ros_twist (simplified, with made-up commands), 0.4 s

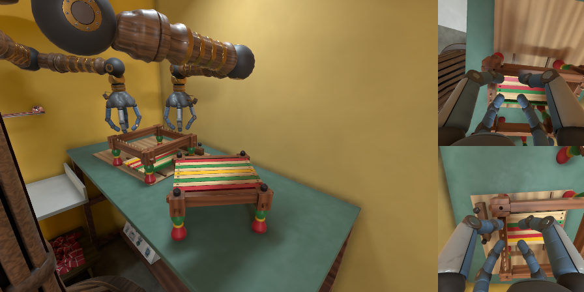R 681 -29 199, -2 -1 -100, -53 85 0, 51, tips 0 -36 179, 35 -1 178, -1 35 178, -35 2 179. L 522 187 199, 4 -1 -100, 74 67 2, 52, tips 0 36 178, 35 1 178, 0 -36 178, -35 -2 178. Base. Camera -201 -662 517, 85 39 -37, 43 -90 3

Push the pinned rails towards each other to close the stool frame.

right_twist: {linear: {x: 0.092, y: 0.162, z: -0.046}, angular: {x: 0.02, y: -0.01, z: 0.07}}
right_gripper: {position: 0.053}
right_thumb: {thumb_x: 0.000, thumb_y: 0.000, thumb_z: 0.000}
right_index: {index_x: 0.000, index_y: 0.000, index_z: 0.000}
right_middle: {middle_x: 0.000, middle_y: 0.000, middle_z: 0.000}
right_ring: {ring_x: 0.000, ring_y: -0.002, ring_z: 0.000}
left_twist: {linear: {x: -0.140, y: -0.177, z: -0.016}, angular: {x: 0.00, y: 0.07, z: -0.26}}
left_gripper: {position: 0.053}
left_thumb: {thumb_x: 0.000, thumb_y: 0.000, thumb_z: 0.000}
left_index: {index_x: 0.002, index_y: -0.002, index_z: 0.002}
left_middle: {middle_x: 0.000, middle_y: 0.000, middle_z: 0.000}
left_ring: {ring_x: -0.003, ring_y: 0.004, ring_z: 0.002}
cmd_vel: {linear: {x: 0.000, y: 0.000}, angular: {z: -0.002}}
